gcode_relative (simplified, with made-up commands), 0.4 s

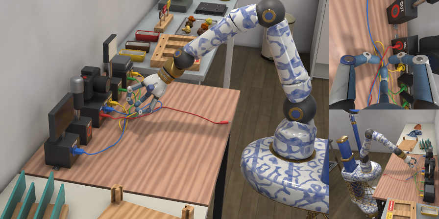R 624 52 87, 63 24 -73, 67 -64 37, 22, tips 0 -19 133, 17 9 132, -17 10 133. Base. Camera 135 1695 989, 20 -86 -47, -97 -24 3

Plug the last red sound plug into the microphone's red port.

G91 G1 X-24.7 Y-10.0 Z-0.9 A-0.5 B0.9 C16.1 S22.3
